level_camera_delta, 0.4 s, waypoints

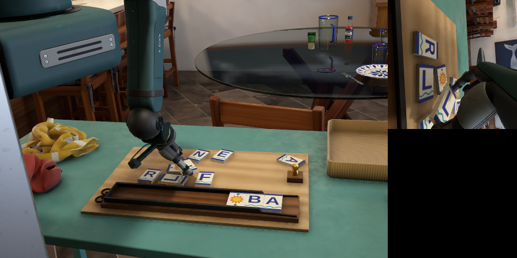R -63 525 1014, 54 83 15, -27 0 96, 45, tips 15 6 124, 16 87 125, 6 44 68. Base. Camera 590, -3 39 92, 100 7 0

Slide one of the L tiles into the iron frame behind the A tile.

R585500445500523495485t501506500i499496500m500500500 B500500500
